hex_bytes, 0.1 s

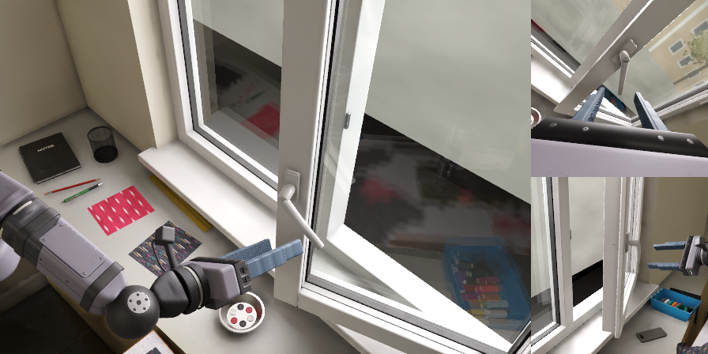R 27 671 509, 75 27 60, 62 -61 -49, 70. Camera 1910, 0 70 71, 100 -1 0

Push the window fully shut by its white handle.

7E78128938008008007E1
